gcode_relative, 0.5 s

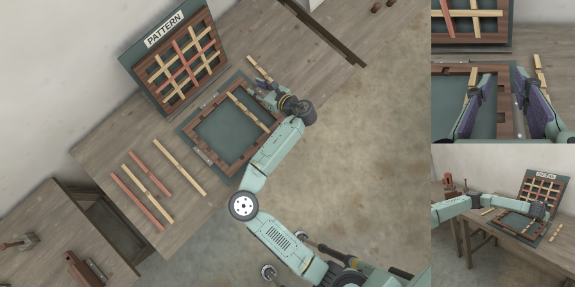R 858 -325 92, 82 -1 -57, -1 -100 0, 38. Base. Camera 655 92 1162, 14 -14 -98, -70 -72 0

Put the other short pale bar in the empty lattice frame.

G91 G1 X28.3 Y-85.3 Z-9.8 A0.4 B1.9 C-1.9 S38.0
